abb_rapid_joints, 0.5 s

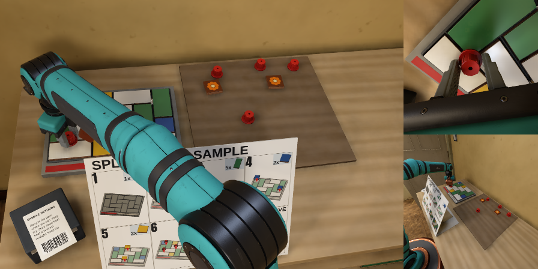R joints -25 19 88 0 73 152, 764 322 47, 0 0 -100, 80 -60 0, 36. Base. Camera 111 231 884, 54 -24 -81, -32 -95 6
MoveAbsJ [-24.7,18.5,88.1,-0.1,73.2,151.8], vmax, fine, tool0;
g_MoveTo 35.6;
Set_base [0.0,0.0,0.0];

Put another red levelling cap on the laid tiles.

MoveAbsJ [-24.4,17.7,85.7,-0.2,76.6,150.2], vmax, fine, tool0;
Set_base [0.0,-0.1,0.0];
